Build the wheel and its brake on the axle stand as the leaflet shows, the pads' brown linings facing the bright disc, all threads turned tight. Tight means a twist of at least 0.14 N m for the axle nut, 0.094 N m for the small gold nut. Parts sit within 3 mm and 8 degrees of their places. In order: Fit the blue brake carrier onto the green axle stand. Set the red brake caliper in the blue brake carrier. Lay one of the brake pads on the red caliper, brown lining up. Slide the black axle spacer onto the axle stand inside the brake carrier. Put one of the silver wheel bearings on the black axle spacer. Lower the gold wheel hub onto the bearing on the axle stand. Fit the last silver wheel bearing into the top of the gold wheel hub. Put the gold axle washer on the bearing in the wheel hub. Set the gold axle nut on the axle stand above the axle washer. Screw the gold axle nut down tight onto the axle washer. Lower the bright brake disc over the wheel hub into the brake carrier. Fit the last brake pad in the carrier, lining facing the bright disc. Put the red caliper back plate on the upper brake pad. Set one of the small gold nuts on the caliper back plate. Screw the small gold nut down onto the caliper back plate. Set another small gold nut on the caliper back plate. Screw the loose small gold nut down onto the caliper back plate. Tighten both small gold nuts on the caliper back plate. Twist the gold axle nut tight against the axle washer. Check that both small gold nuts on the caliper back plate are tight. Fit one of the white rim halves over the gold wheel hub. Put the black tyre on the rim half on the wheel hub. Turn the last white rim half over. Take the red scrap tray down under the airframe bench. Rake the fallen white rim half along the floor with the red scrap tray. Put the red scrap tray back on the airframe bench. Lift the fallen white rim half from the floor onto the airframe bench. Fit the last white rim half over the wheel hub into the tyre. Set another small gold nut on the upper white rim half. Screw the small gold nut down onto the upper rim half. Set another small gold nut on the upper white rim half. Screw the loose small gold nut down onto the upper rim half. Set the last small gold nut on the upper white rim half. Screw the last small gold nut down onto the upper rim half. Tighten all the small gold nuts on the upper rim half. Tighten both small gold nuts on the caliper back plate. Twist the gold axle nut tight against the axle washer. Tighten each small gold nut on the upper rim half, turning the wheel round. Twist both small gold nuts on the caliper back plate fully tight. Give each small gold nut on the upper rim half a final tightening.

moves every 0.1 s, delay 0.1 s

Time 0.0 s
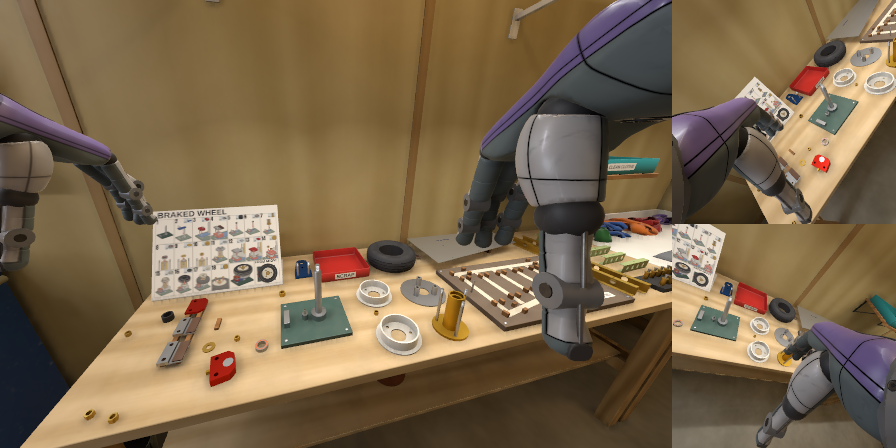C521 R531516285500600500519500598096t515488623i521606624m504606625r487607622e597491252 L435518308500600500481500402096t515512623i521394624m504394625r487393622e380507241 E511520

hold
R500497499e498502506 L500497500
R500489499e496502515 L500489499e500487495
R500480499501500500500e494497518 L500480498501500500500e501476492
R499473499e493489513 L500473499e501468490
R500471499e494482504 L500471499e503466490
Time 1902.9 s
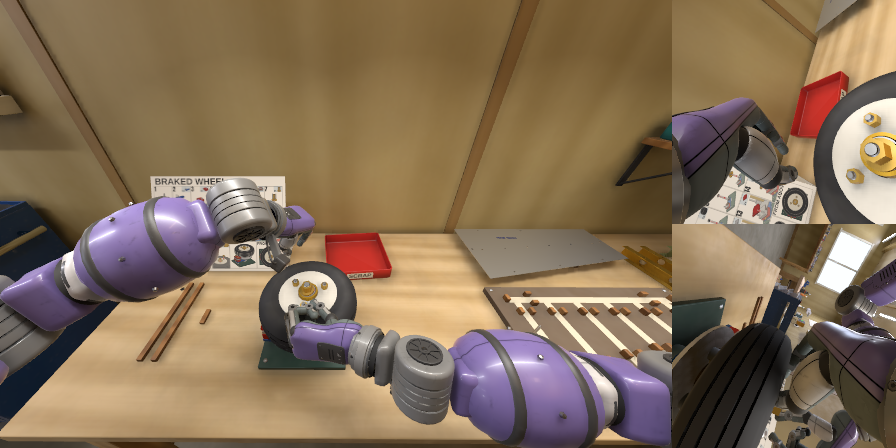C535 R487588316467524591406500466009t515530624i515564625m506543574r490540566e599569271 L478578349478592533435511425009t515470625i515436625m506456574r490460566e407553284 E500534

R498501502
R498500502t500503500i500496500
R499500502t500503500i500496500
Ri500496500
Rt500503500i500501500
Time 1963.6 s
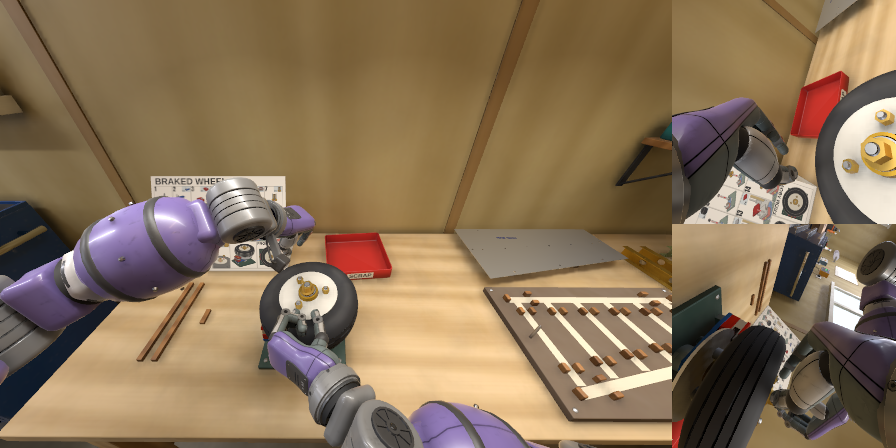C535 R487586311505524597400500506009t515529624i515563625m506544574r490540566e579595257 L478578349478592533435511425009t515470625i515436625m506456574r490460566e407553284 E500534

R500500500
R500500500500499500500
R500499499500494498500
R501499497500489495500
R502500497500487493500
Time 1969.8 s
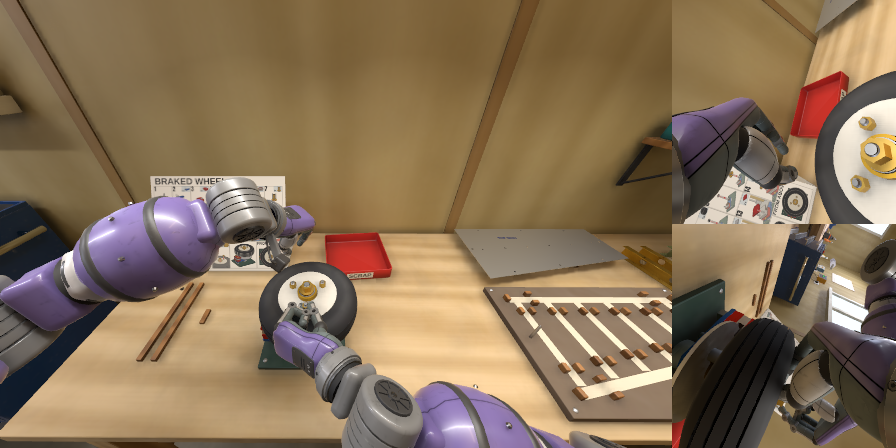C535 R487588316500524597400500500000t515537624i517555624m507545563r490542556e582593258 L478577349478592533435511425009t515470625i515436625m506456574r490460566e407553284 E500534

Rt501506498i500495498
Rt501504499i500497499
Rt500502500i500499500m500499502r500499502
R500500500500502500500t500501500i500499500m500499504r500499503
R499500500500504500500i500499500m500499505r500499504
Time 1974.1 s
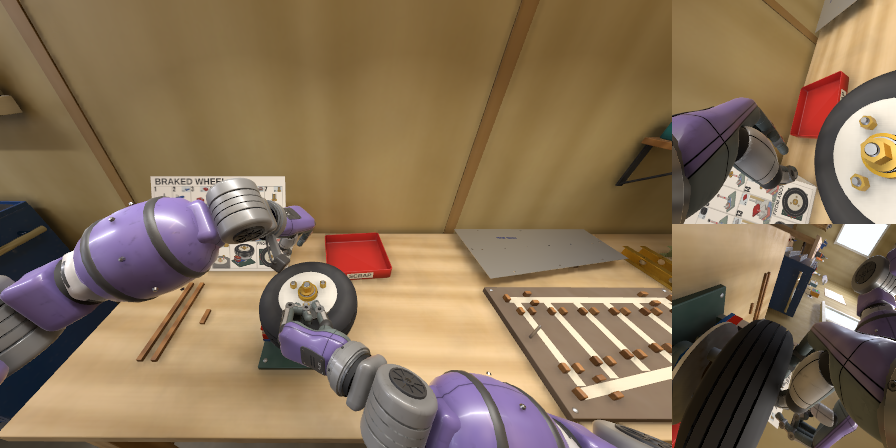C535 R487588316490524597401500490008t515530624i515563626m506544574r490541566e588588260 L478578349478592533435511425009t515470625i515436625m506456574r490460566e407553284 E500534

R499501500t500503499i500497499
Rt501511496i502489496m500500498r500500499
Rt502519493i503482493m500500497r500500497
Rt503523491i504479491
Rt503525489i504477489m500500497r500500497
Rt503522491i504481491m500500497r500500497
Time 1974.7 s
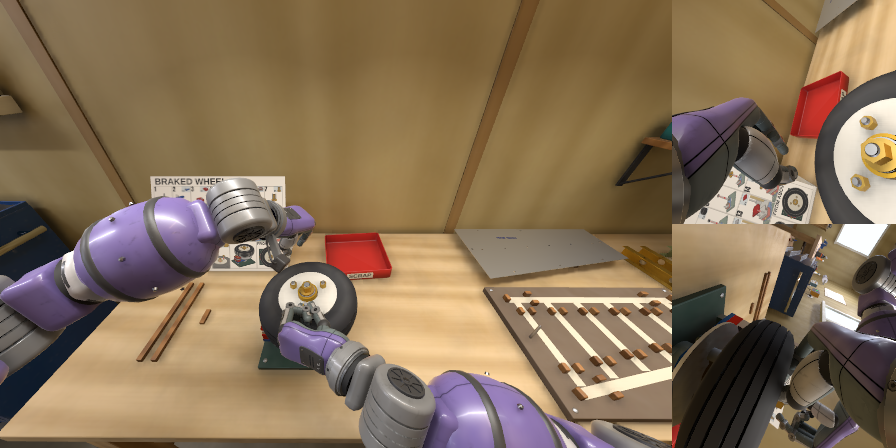C535 R487588316490524597401500490000t515538623i517554624m506544572r490541563e587589260 L478578349478592533435511425009t515470625i515436625m506456574r490460566e407553284 E500534

Rt502520492m500500497
Ri503482492m500500497r500500497
Rt502518493i503485493m500500497
Rt502514495i502488495m500500497r500501497
Rt502512496i502489496m500500497
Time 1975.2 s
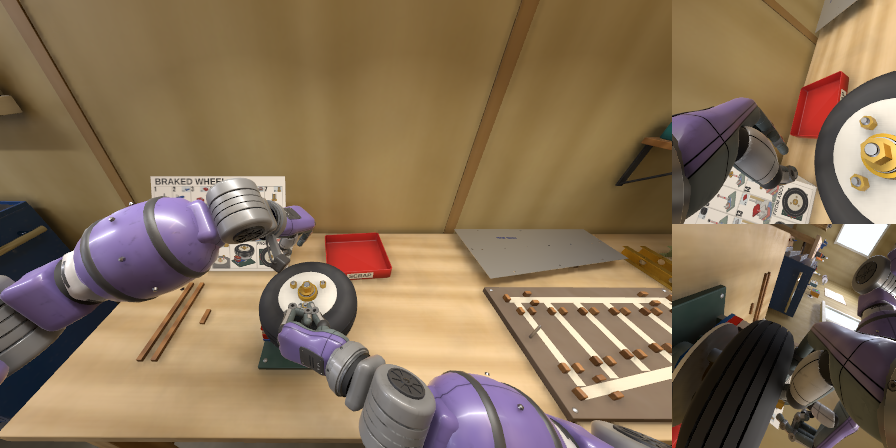C535 R487588316490524597401500490000t515538623i517555624m506544567r490541559e587589260 L478578349478592533435511425009t515470625i515436625m506456574r490460566e407553284 E500534

Rt502511496i502490496m500500497r500501498
Rt502511496i502491496m500501498r500501499
Rt501510497i501491497m500501498r500501499
Rt501511496i501490496
Rt502515495i502486495
hold
R500500501500501500500
R499500501500503500500
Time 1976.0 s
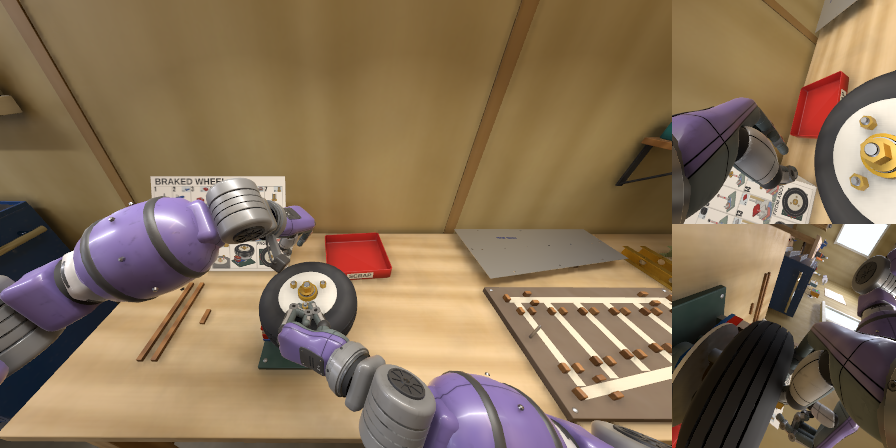C535 R487588316490524597401500490001t515535624i516557625m506545562r490543556e587589260 L478578349478592533435511425009t515470625i515436625m506456574r490460566e407553284 E500534

R499500501500506500500
R498500501500508500500t502514495i502487495
R498500500500510500500i502488496
R498500500500511500500t501511496i502490496
R498500500500510500500t501511497
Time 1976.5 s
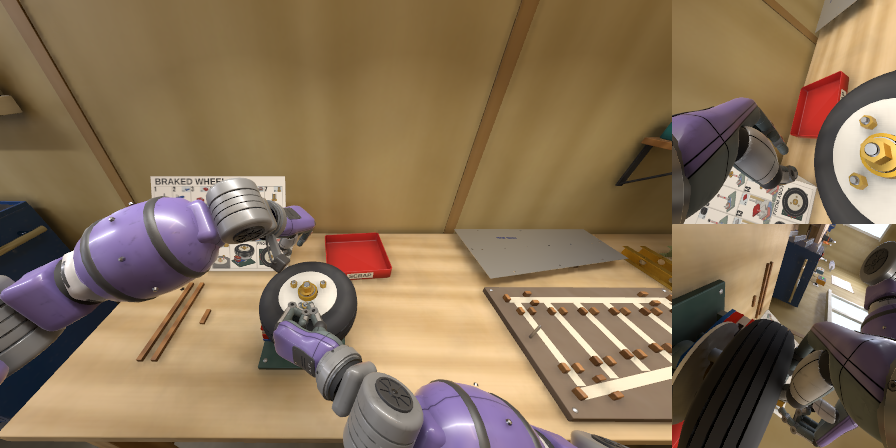C535 R487588316501524597400500501000t516538623i516555624m506545562r490543556e581593258 L478578349478592533435511425009t515470625i515436625m506456574r490460566e407553284 E500534

R498500500500509500500t501510497
R499500500500507500500i501491497
R500501500500505500500t501510496i501492497
Rt501510497i501492497
R500500500t501509497i501492497
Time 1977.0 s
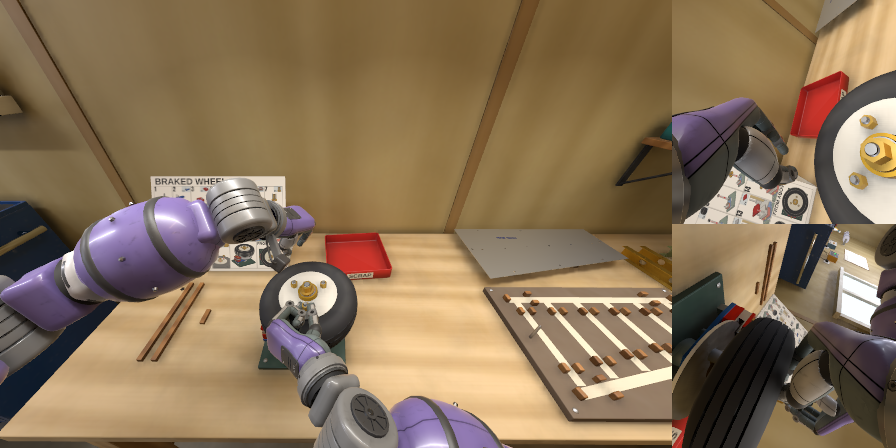C535 R487588316514524596401500515000t515536624i516556625m506545562r490543556e572598255 L478578349478592533435511425009t515470625i515436625m506456574r490460566e407553284 E500534

Ri502491497
Rt501509497
Rt501510497i502490497
R500500500500502500500
R500500501500504500500t501510497
R499501501500506500500t501508498i501492497
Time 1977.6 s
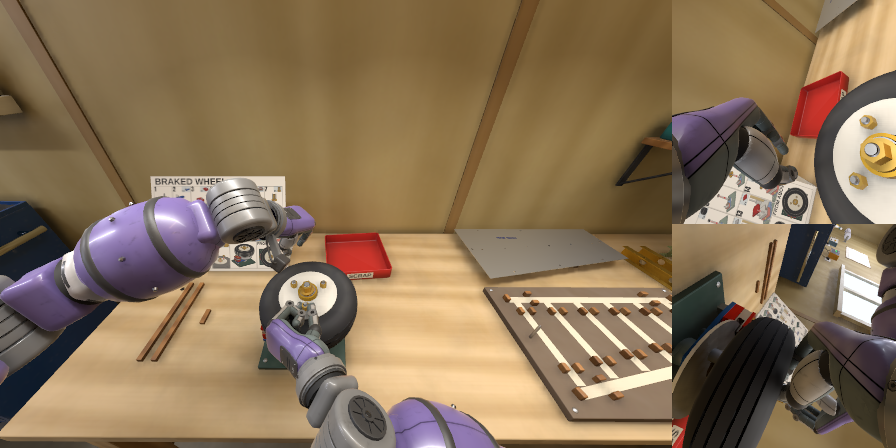C535 R487588316516524596401500516000t515538624i517555625m506545562r490543556e571598255 L478578349478592533435511425009t515470625i515436625m506456574r490460566e407553284 E500534

R499501501500508500500t501506498i500493497
R498501500500509500500i500495498m500500501
R498500501500511500500t501505499i501496499r500500501
R498500501500510500500m500499502e479505498
R499500501500510500500t501506498i501494498
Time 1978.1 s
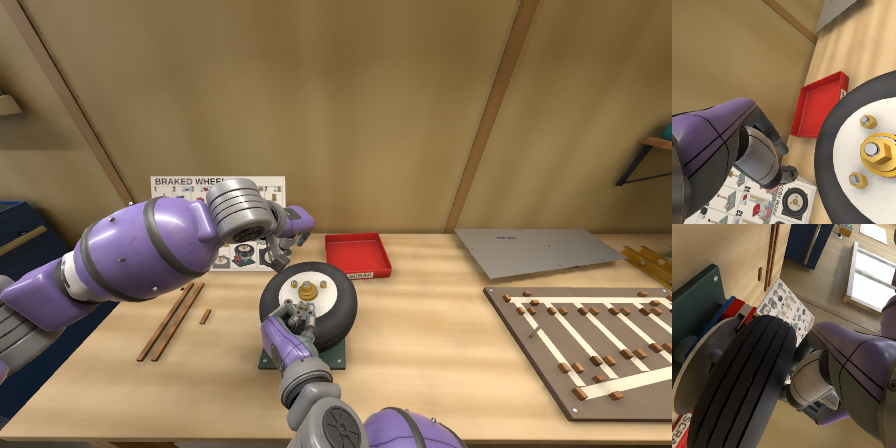C535 R486588317529524592405499530000t515537624i516556625m506545563r490543556e563602253 L478578349478592533435511425009t515470625i515436625m506456574r490460566e407553284 E500534

R499500501500507499500t501505499i500495499r500500501
R499500500500505500500t501503499i500497499m500500502r500499502
Rm500500503r500499503
Rt500502499i500498499m500500503r500499503
Rm500500503r500499503
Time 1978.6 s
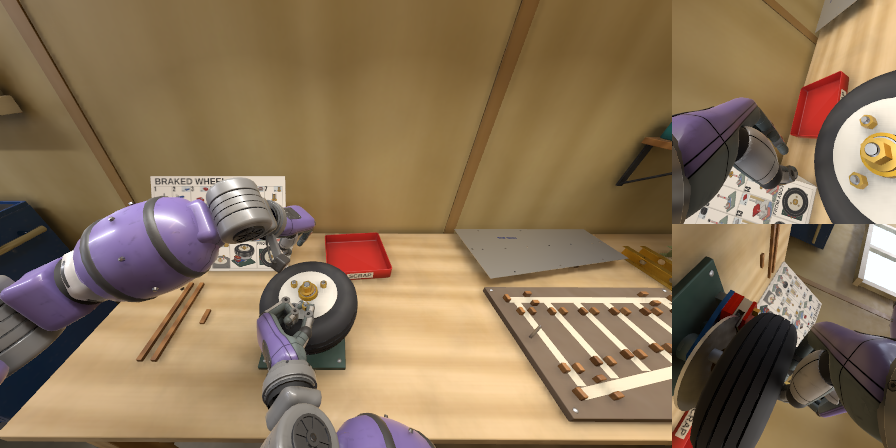C535 R486588316540524589409499541000t515536624i516556625m506544566r490542559e556603252 L478578349478592533435511425009t515470625i515436625m506456574r490460566e407553284 E500534

Ri500498500m500500503
Rm500500502
Rt500501500i500499500m500500499r500500499
Rt500499500i500500499m500500498
Rt500498500i500501499
Rt500497500i500503500
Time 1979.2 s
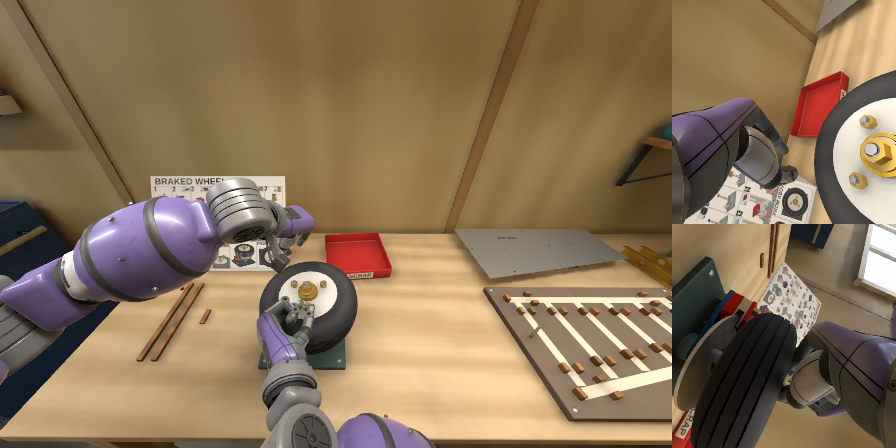C535 R486588316539524589409499541000t515535624i516557626m506544568r490541561e556603252 L478578349478592533435511425009t515470625i515436625m506456574r490460566e407553284 E500534

Rt500497500i500503500
Rt500496500i499505500m500500501r500500501
Ri499506500m500500502r500500503
Ri499504500m500500502r500499504
Ri500501500m500500502r500499504
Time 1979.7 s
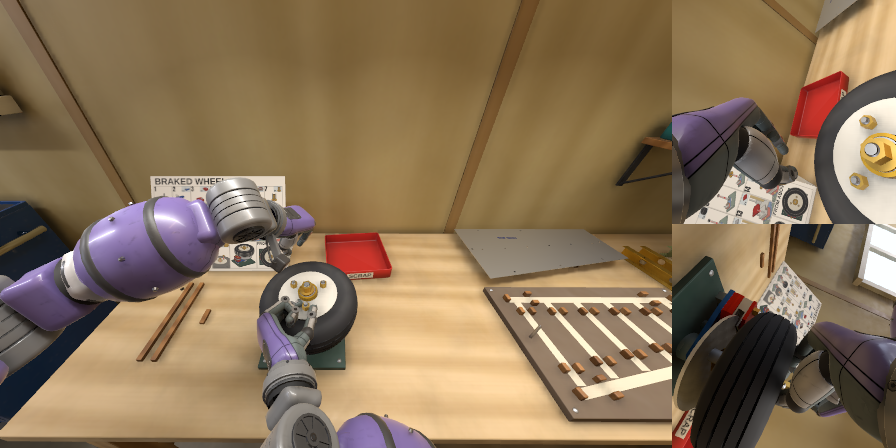C535 R486588316539524589409499541008t514530624i515563625m506544569r490541562e556603252 L478578349478592533435511425009t515470625i515436625m506456574r490460566e407553284 E500534

Rm500500502
Rm500500502
Rm500500502
Rm500500502
Rm500500502
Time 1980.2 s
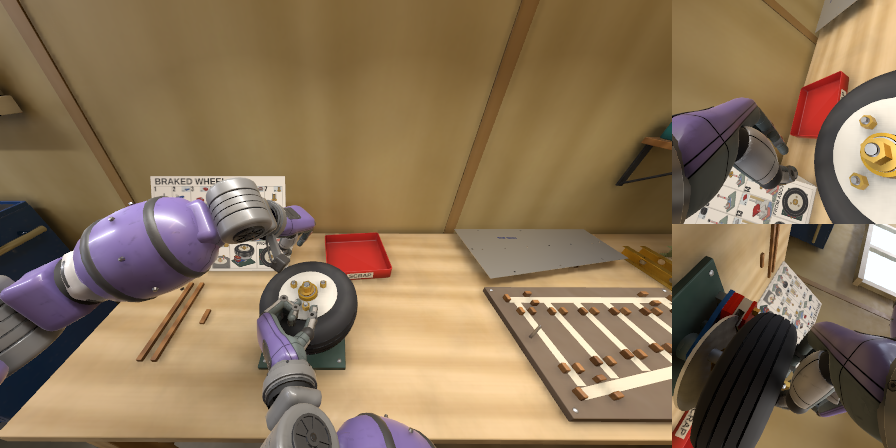C535 R486588316539524589409499541009t514530624i515564625m506544572r490540566e556603252 L478578349478592533435511425009t515470625i515436625m506456574r490460566e407553284 E500534

hold
hold
hold
hold
hold
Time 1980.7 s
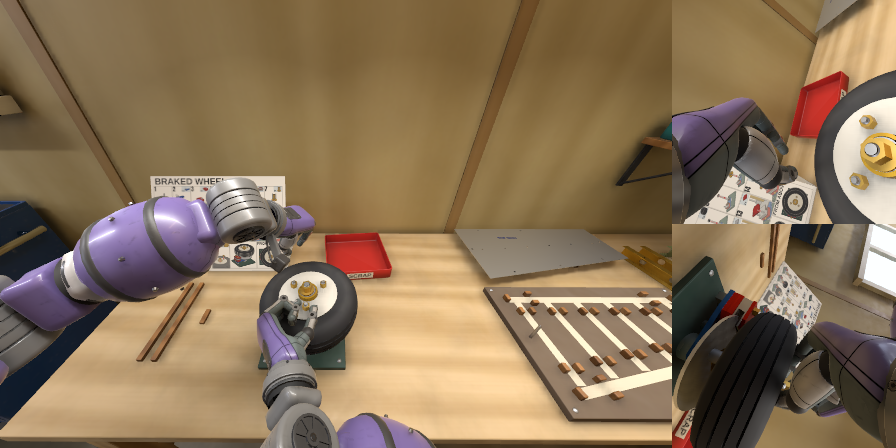C535 R486588316539524589409499541009t514530624i515564625m506544574r490540566e556603252 L478578349478592533435511425009t515470625i515436625m506456574r490460566e407553284 E500534

hold
hold
hold
hold
hold
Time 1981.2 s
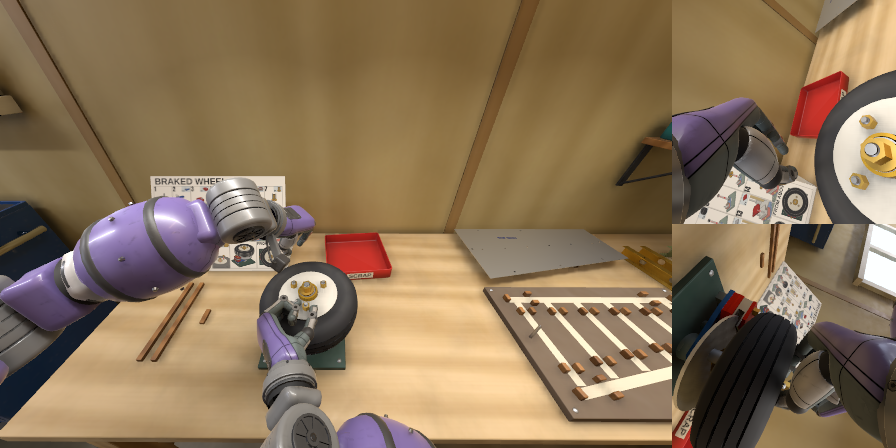C535 R486588316539524589409499541009t514530624i515564625m506544574r490540566e556603252 L478578349478592533435511425009t515470625i515436625m506456574r490460566e407553284 E500534

hold
hold
hold
R502500500500493500500
R503499499500486500500
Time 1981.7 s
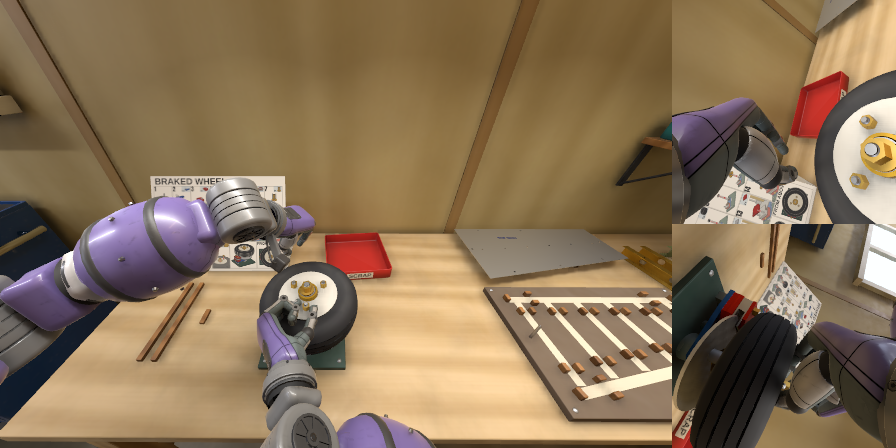C535 R486588316539524589409499541009t514530624i515564625m506544574r490540566e556603252 L478578349478592533435511425009t515470625i515436625m506456574r490460566e407553284 E500534

R506499499500478500500
R506499499500472500500
R506500500500474500500
R504500500500480500500
R502500500500489500500
